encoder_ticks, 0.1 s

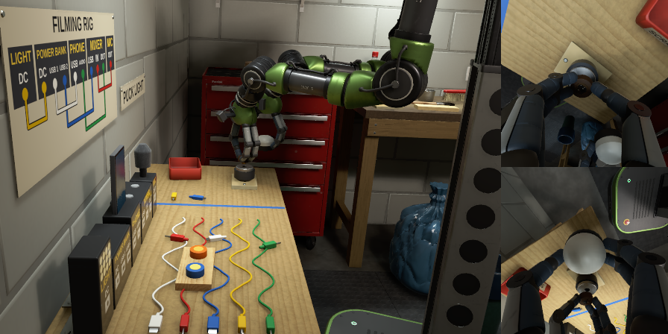R joints -35 1 94 -27 -65 -136, 472 -2 895, 0 0 -100, -100 7 0, 47, tips 0 -33 145, 12 32 146, -12 31 146. L joints -9 -2 96 19 -61 147, 495 126 882, -4 3 -100, 79 -61 -5, 20, tips 0 17 144, 12 -18 146, -12 -22 146. Torso joints 754. Camera 89 1283 1232, 30 -91 -30, -94 -33 5
1649,2061,3119,1744,1312,502,47,0,-33,145,12,32,146,-12,31,146,1943,2025,3139,2262,1351,3725,20,0,17,144,12,-18,146,-12,-22,146,754

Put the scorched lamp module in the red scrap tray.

1651,2062,3115,1746,1314,501,32,0,-7,138,12,10,139,-12,9,140,1954,2095,3070,2268,1345,3714,5,0,-16,123,12,9,133,-12,7,133,754
